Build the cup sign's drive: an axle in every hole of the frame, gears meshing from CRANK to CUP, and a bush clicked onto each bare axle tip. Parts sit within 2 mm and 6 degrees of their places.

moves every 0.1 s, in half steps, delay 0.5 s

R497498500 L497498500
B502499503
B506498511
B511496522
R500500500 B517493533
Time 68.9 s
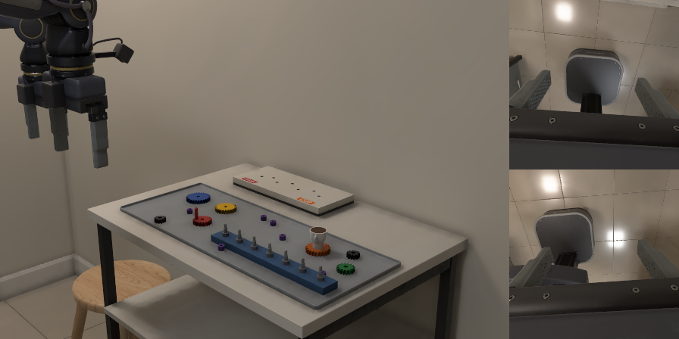C519 R431583503500600500568500427110e382504445 L396598575500600500568500427110e325508567

B523491544
B529489553
L500500500 B533488561
B536487569
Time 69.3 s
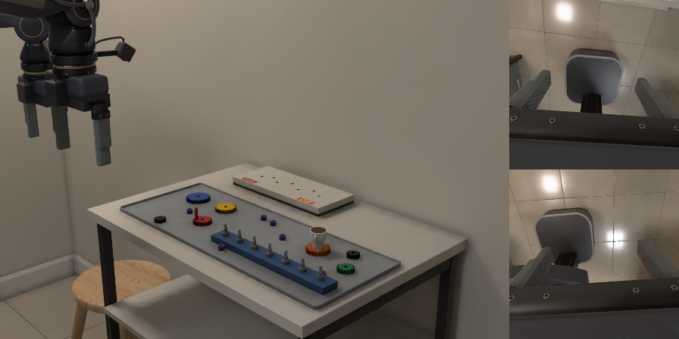C519 R432582506500600500570500428110e384504446 L396598577500600500570500428110e325508567

B539487575
B542486579
B544486582
B544485583
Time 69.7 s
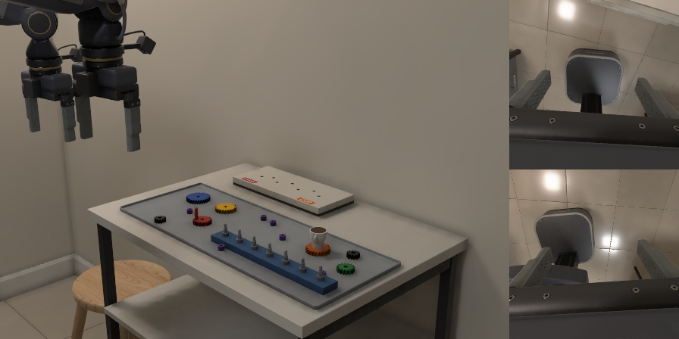C519 R441582528500600500580500440110e404504463 L394598593500600500580500440110e325508573

B544485583
B542486580
B540487576
B537487570
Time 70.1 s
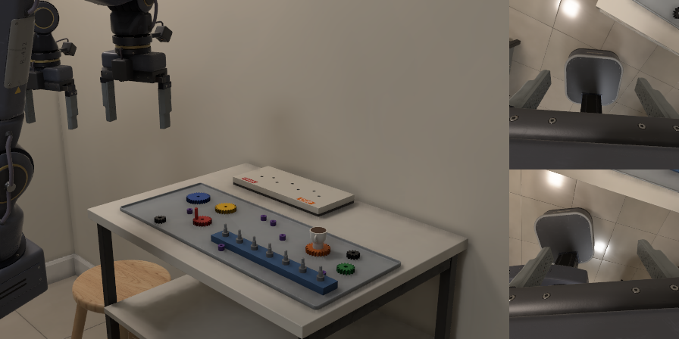C519 R446583558500600500590500457110e419504483 L387598612500600500590500457110e324508578

B532488561
B529490554
B523492544
B518493534
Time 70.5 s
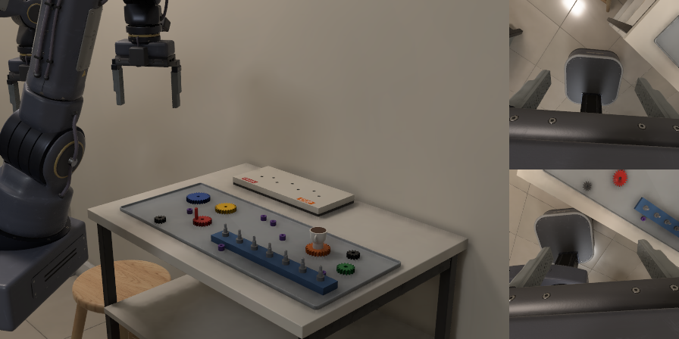C519 R444583594500600500598500480110e436504515 L374598633500600500598500479110e321508585

B512495523
B506497512
hold
hold
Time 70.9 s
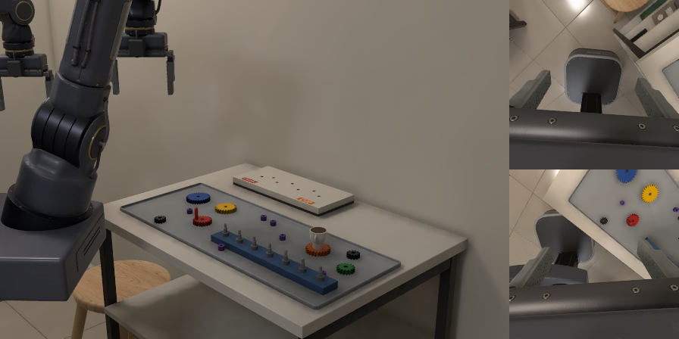C519 R437583620500600500600500497110e444504542 L362598647500600500600500496110e317508590

hold
hold
hold
hold
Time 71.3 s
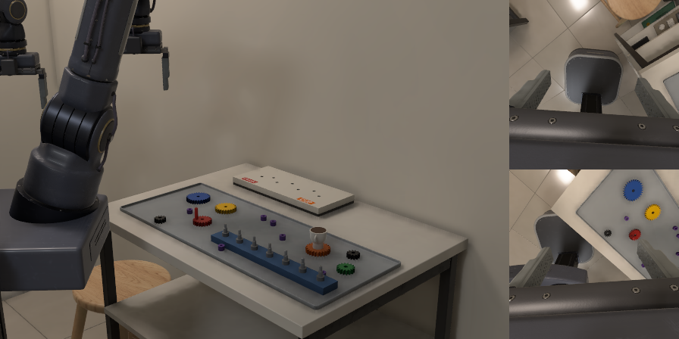C519 R434583629500600500600500502110e445504553 L357598651500600500600500502110e316508592

hold
R512512484500514500460
R529528467500526500460
R545544452500532500460
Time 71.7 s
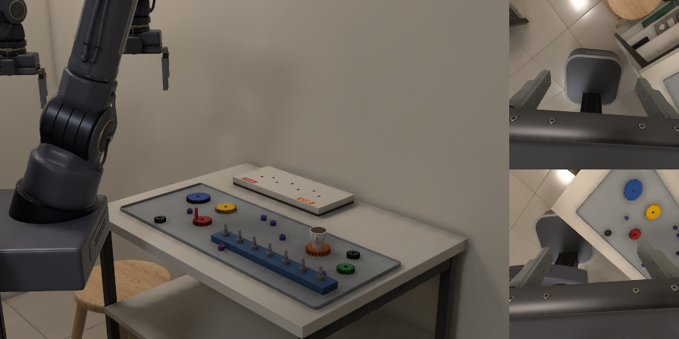C519 R434583629500600500600500502110e445504554 L357598651500600500600500502110e316508592

R557554440500534500460
R560558435500534500460
R560558435501532498460
R562560434501532498460
R563560432500532500463
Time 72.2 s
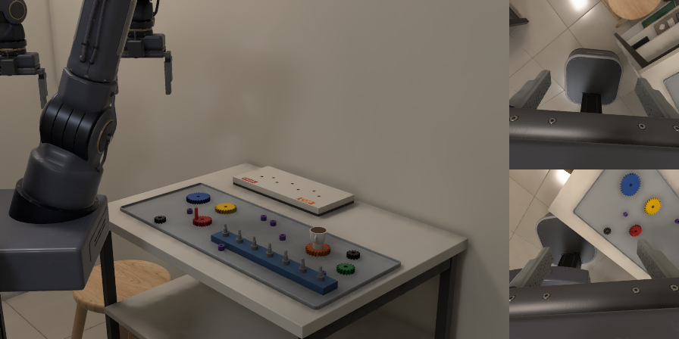C519 R437585626500600500600500493103e445503551 L357598651500600500600500502110e316508592

R563562432500534500500
R562560434498534499500
R562560434498534499500
R562560434501532498500
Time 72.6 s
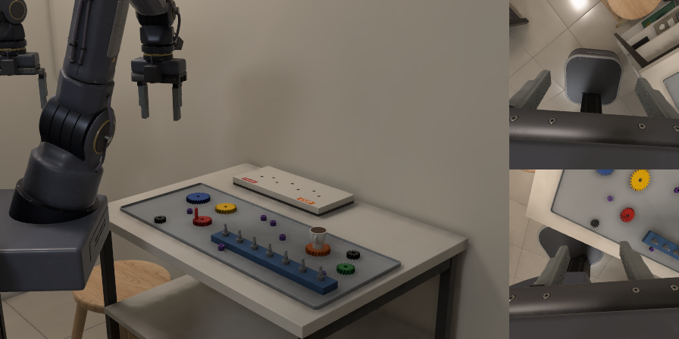C519 R449598613500600500595500469057e441503544 L357598650500600500600500502110e316508592

R562560434501532498500
R558560436498532499500
R554564443498534499500
R547566450500534497500
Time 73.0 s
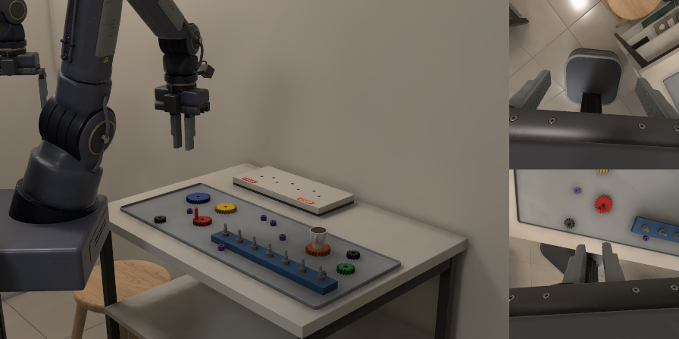C519 R463611600499600500585501448020e439502544 L357598651500600500600500502110e316508592

R533556465501528498500
R517544478500522500500
R509524489500514500500
R501508496
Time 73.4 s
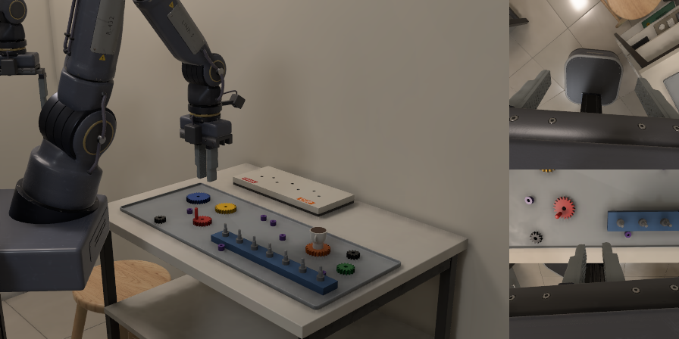C519 R475624586499600500571501429020e443503552 L357598651500600500600500502110e316508592

hold
hold
hold
hold
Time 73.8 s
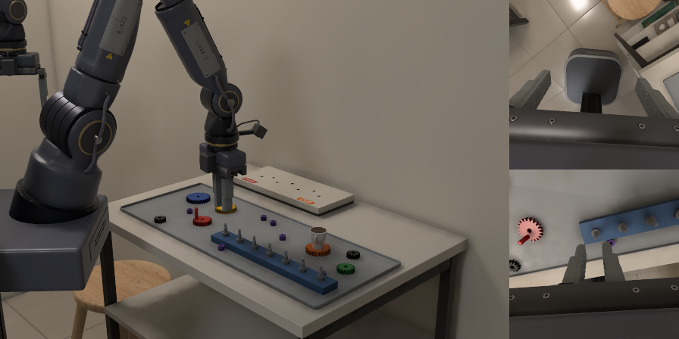C519 R483636579499600500554500416020e452507564 L358598651500600500600500502110e316508592

R497496500
R496496499
hold
hold
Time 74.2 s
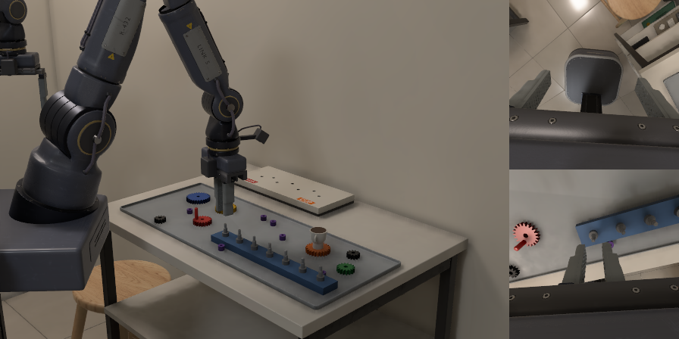C519 R483637578500600500552500415020e453507565 L358598651500600500600500502110e316508592

hold
R501516498
R503532500
R502542501
R500538500501502498500
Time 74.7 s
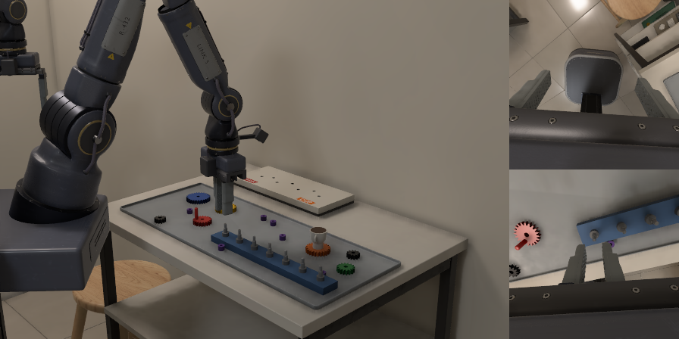C519 R483637578500600500552500415020e453507565 L358598651500600500600500502110e316508592

R498532496
R498522496
R497512498
hold
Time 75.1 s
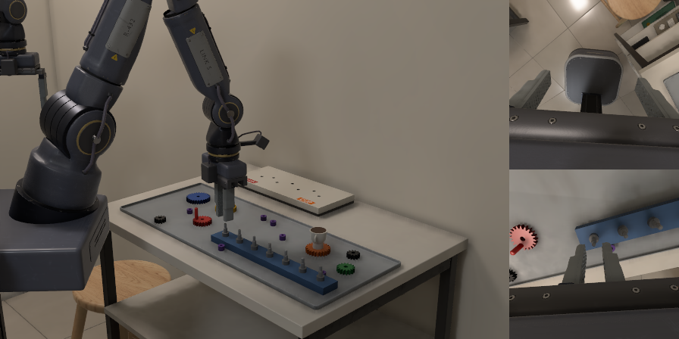C519 R483641579499600500552500415020e456509568 L358598651500600500600500502110e316508592

hold
R498498499
R498498499500500500480
hold
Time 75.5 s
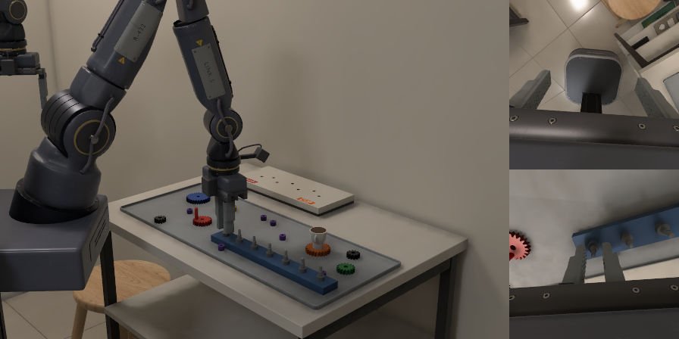C519 R483648578500600500551500414020e462514572 L358598651500600500600500502110e316508592

hold
hold
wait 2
R498496499
R498478499
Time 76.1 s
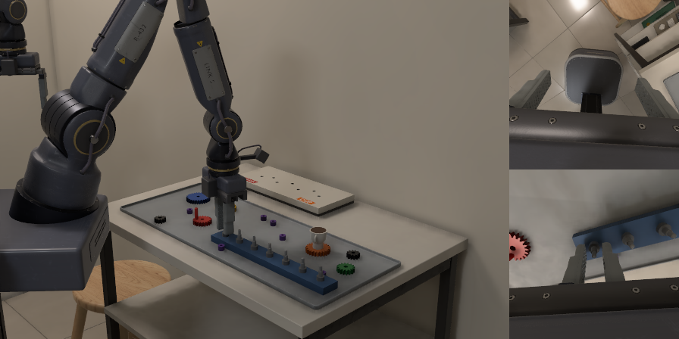C519 R483648579500600500551500414015e463514572 L358598651500600500600500502110e316508592

R502458501
R516448515
R534448531
R553462552
R568480566
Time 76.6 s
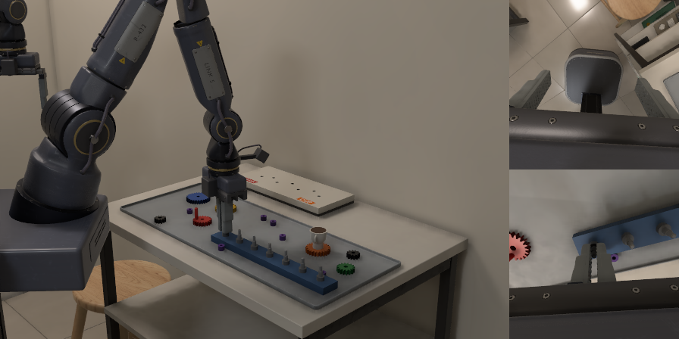C519 R483646579500600500551500414007e461513571 L358598651500600500600500502110e316508592

R575492573
R572498574
R573498575
R575498573
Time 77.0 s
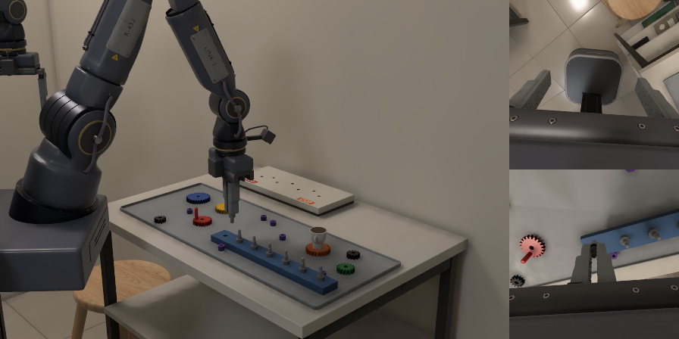C519 R490637585500600500551500414007e456509569 L357598650500600500600500502110e316508592

R575498573
R574498571
R573498569
R573498572
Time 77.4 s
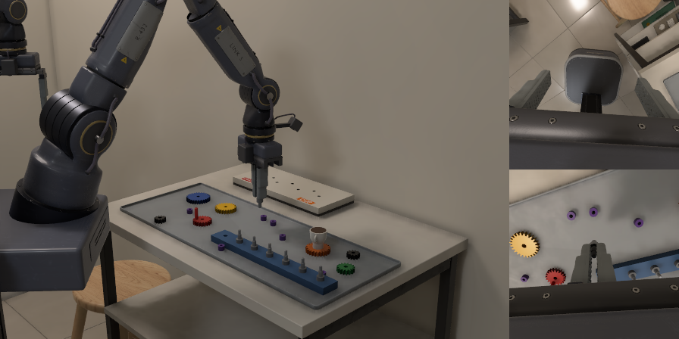C519 R504636599500600500551500414007e461514576 L358598651500600500600500502110e316508592

R572500571
R565500563
R552502551
R536504535
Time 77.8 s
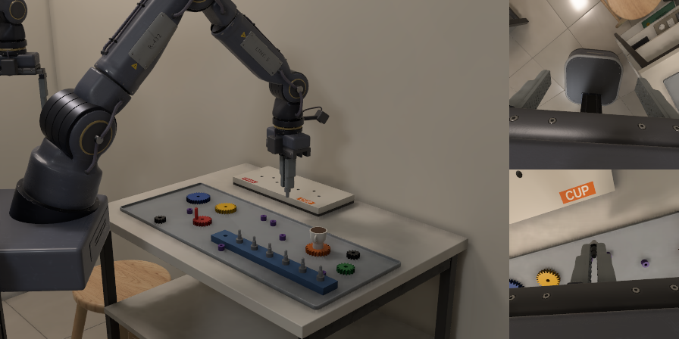C519 R520636614500600500551500414007e468523586 L358598651500600500600500502110e316508592

R519502518
hold
hold
hold
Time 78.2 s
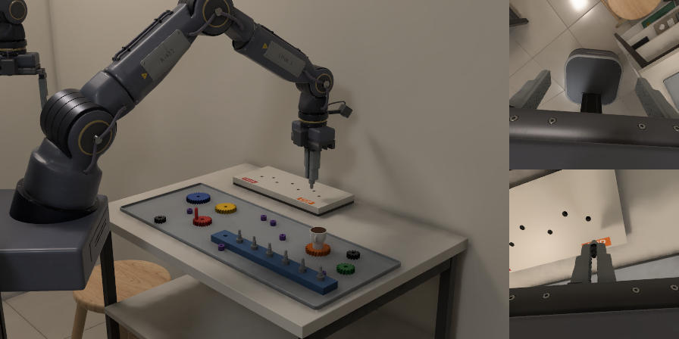C519 R534637628499600500551500414007e475536595 L358598651500600500600500502110e316508592

hold
hold
R498514499
R496530499
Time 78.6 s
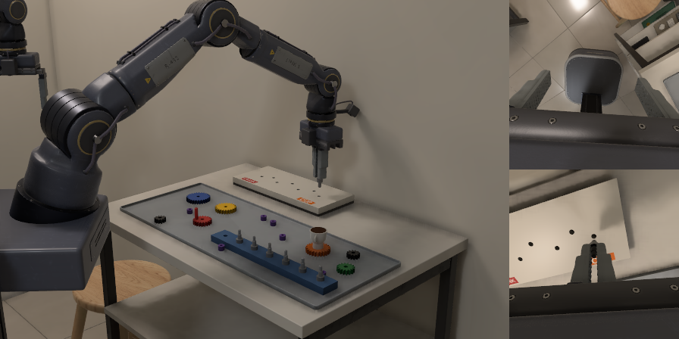C519 R538637632500600500551500414007e478542598 L358598651500600500600500502110e316508592

R496534499
R497530498
R500524497
R498522499
R498514499
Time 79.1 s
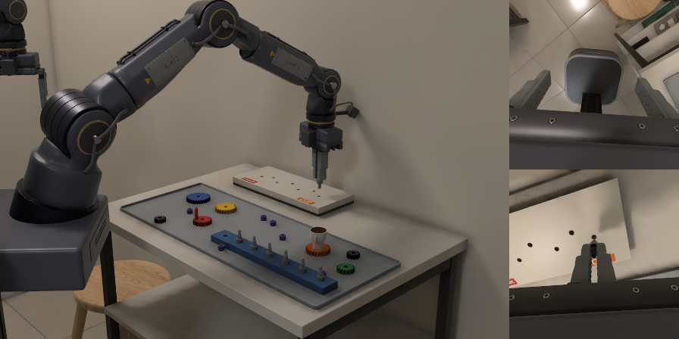C519 R538639632500600500551500414007e478542598 L358598651500600500600500502110e316508592

hold
hold
hold
R498500499500500500514
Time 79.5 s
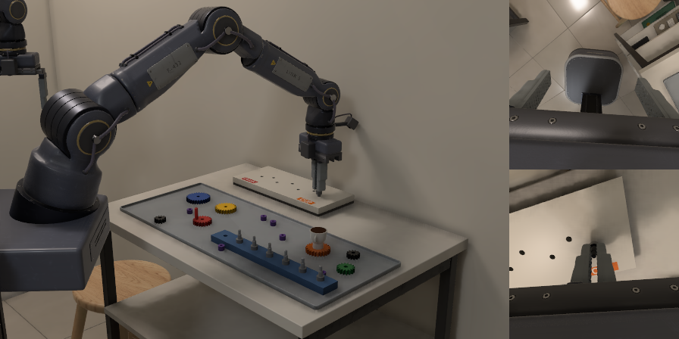C519 R538647632500600500551500414007e479546599 L358598651500600500600500502110e316508592

hold
hold
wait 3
R498482496
R497456498
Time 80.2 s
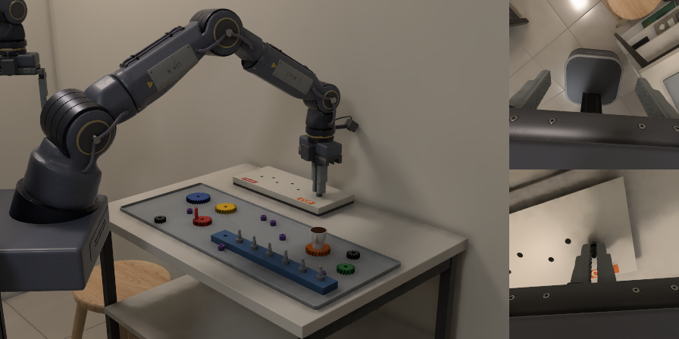C519 R538647632500600500551500414007e480547599 L358598651500600500600500502110e316508592

R495444481
R490452451500502500500
R486472421499506502500
R483484398499506502500
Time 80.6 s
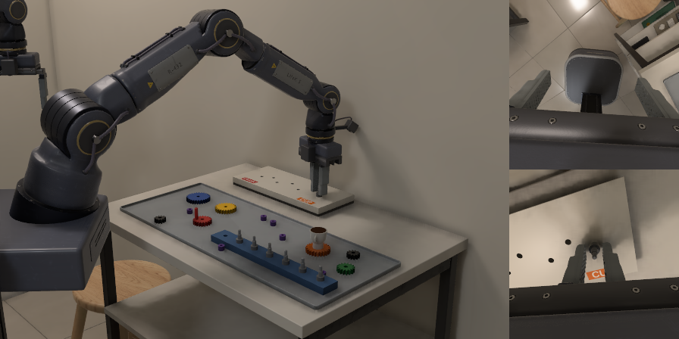C519 R538647632500600500551500414021e480547599 L358598651500600500600500502110e316508592

R480494388500506500500
R479496387
R479498390500504500500
R480498388500506500500
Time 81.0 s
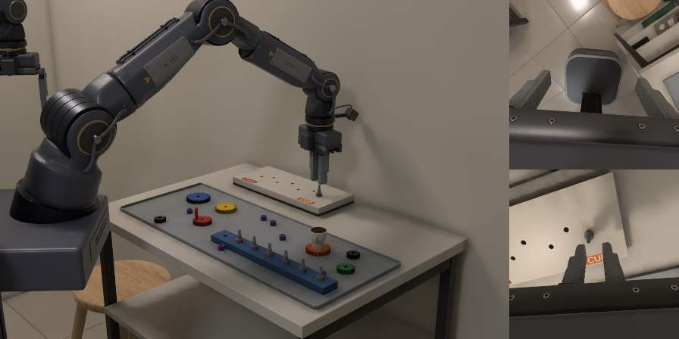C519 R537638626500600500550500414021e477537594 L358598651500600500600500502110e316508592

R479498387500506500500
R480498386500506500500
R480498386499506502500
R480498388
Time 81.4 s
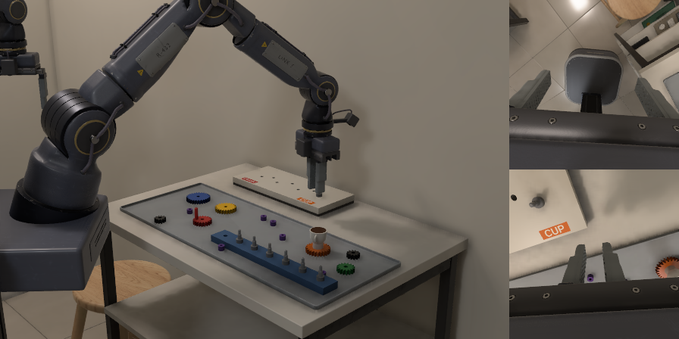C519 R533637603500600500547500412021e475528583 L358598650500600500600500502110e316508592

R479498387498504499500
R479498387498506499500
R479500387500506500500
R480504388500506500500
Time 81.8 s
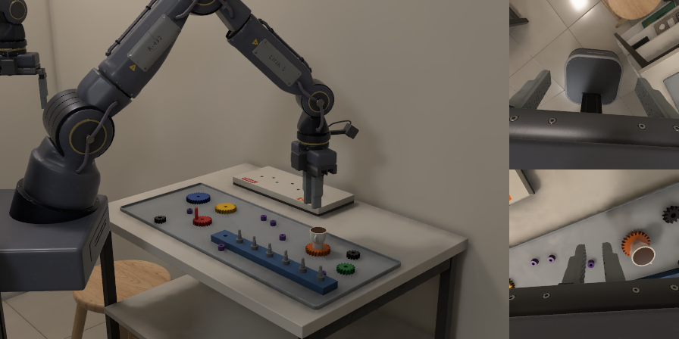C519 R529637583500600500544500410021e473523575 L358598651500600500600500502110e316508592

R482516400500506500500
R486530421
R490542451500502500500
R496548479
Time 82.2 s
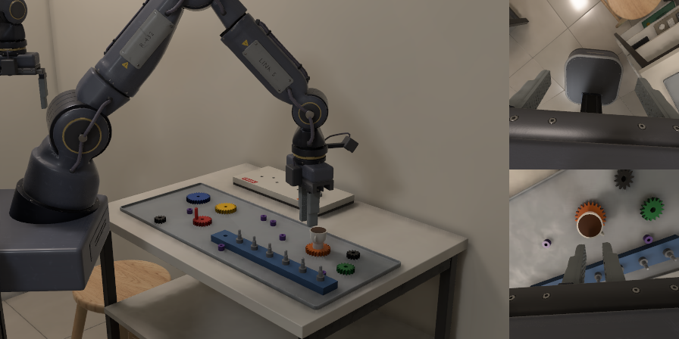C519 R525637560500600500540500409021e472520567 L358598651500600500600500502110e316508592

R496540495
R498520499
hold
hold
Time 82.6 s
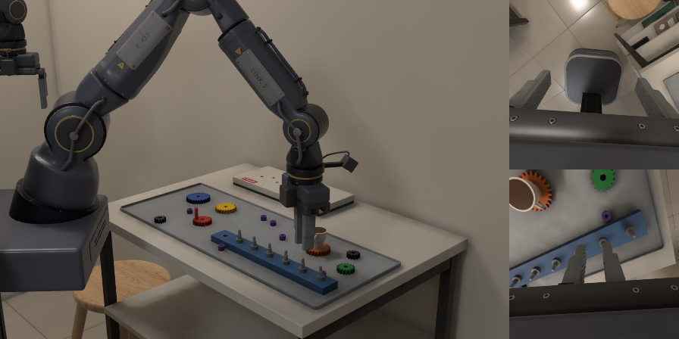C519 R522640539500600500537500407021e475522560 L358598650500600500600500502110e316508592

hold
R498498499500500500479
hold
hold
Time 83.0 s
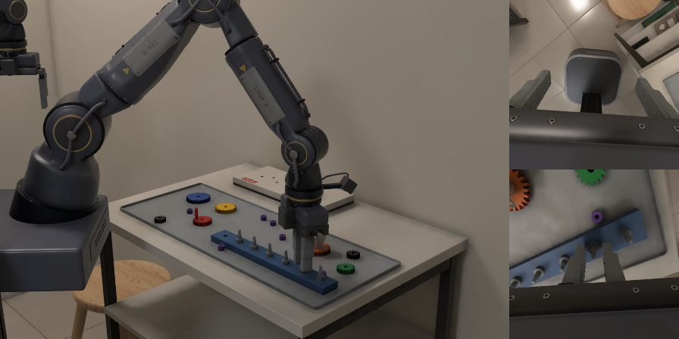C519 R521648537500600500536500407021e480527559 L358598651500600500600500502110e316508592

hold
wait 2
R498482499
R498452499
R501432511
